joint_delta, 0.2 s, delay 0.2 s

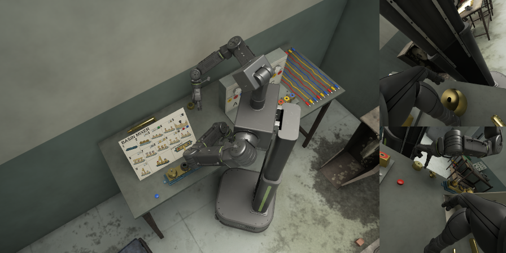R joints 68 65 -101 93 121 -56 -97, 404 -276 140, 0 0 -100, -27 96 0, 81, tips 12 -7 104, 20 86 105, 5 86 105, -9 34 55, -18 33 50. L joints 52 1 -117 95 86 -59 -79, 133 -73 47, 0 0 -100, 99 11 0, 75, tips 13 5 105, 19 -82 106, 6 -84 105, -8 -34 55, -18 -32 50. Torso joints 921. Base. Camera 57 791 1692, 20 -49 -85, -96 -26 -8

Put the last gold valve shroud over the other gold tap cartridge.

R500500500500500500500499t500500500i500500500m500500500r500500500l501500500 L472493492441501509455489t500492500i500499499m500508500l500500500 B500500500
